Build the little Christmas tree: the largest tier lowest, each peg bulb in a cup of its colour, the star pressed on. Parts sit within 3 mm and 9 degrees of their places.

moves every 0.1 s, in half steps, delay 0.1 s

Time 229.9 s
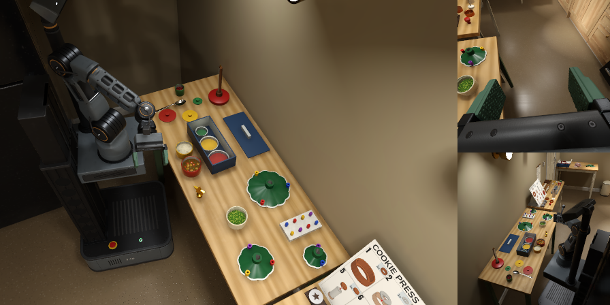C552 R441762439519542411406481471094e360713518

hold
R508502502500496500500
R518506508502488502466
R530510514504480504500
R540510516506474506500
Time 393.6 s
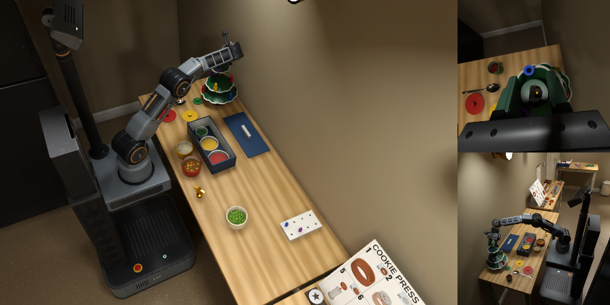C552 R501778615470570565591500542037e456739523

R496500501500500500500
hold
hold
R498516501
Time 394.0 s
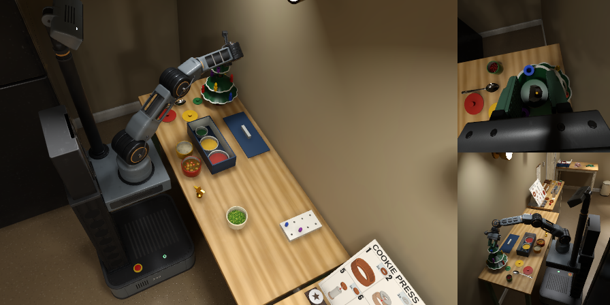C552 R501779615470571564591500542037e456739523

R500532500
R500546500
R500548500
R500542500
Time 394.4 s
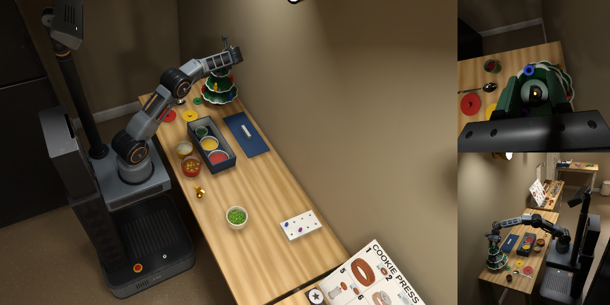C552 R501785615470570564590500543037e457740524

R498532501
R498516501
hold
hold
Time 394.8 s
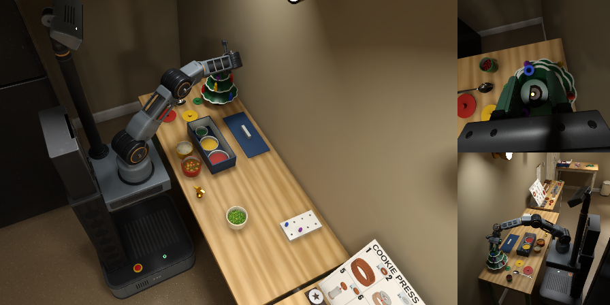C552 R501790615470570565591500542037e457741524

R500504502500500502523
R500504500
hold
hold
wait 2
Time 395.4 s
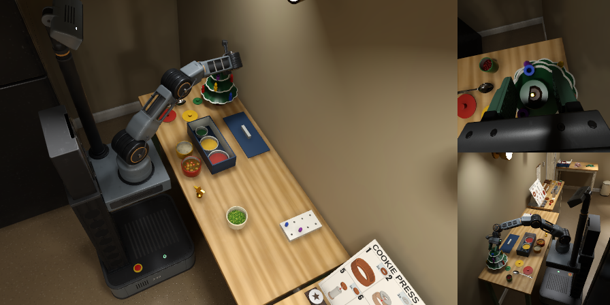C552 R501791615469570565591501542056e458741524

hold
R500498500
hold
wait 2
R507488487
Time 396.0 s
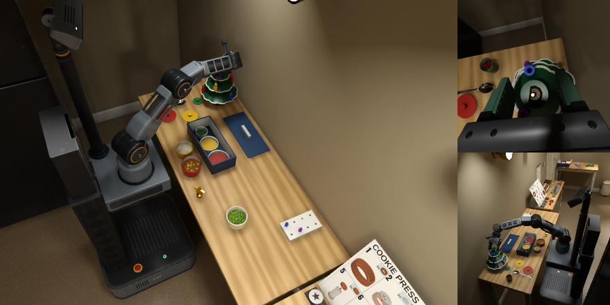C552 R501791615469570565591501542060e458741524

R513476472
R518470453498504501500
R519476439493508504468
R521486423490512508500
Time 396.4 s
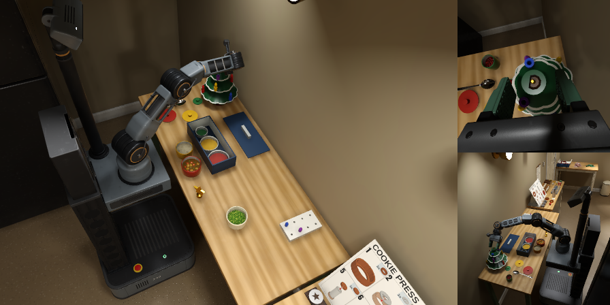C552 R503787610470570565591501541060e457738521

R522498411487516509500
R520510400485522511500
R517518393485526513500
R516522391485528513500
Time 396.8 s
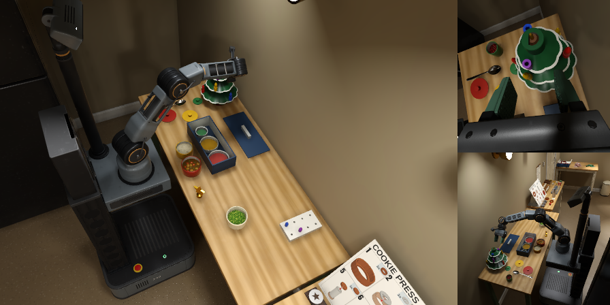C552 R507786592473573562595510530052e456730511

R516524391485528511500
R517524393485528511500
R520524392485530511500
R520524392487530509500
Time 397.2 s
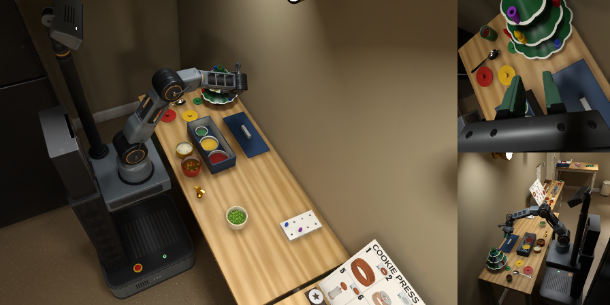C552 R511791570479577560598520509028e452723501

R522524392487530509500
R523524395488532507500
R525526395488532507500
R527526395490534508500
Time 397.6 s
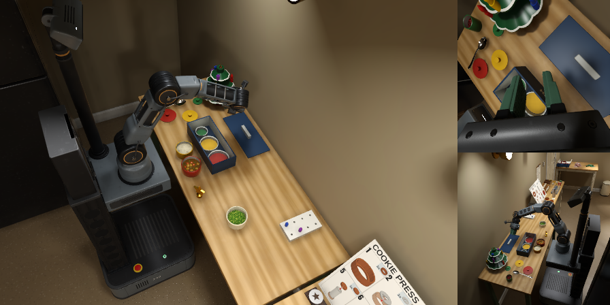C552 R515796547486581557595527485028e450719493

R532526394490534506500
R535526397490532506500
R535526397491532504500
R541528399491532504500
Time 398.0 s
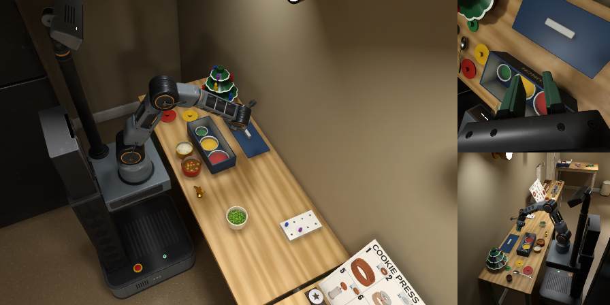C552 R521801525496584554587529461028e451718486

R543526399491532502500
R546526402491532502500
R551526401492532500500
R553526402492530498500
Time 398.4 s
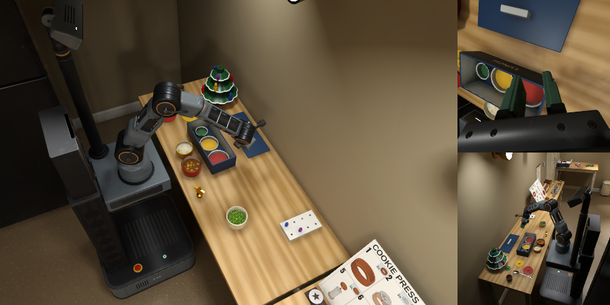C552 R530807504506587549575528440028e455720479

R554526404492528498500
R556526404493526496500
R557524407493526496500
R560524405493526494500
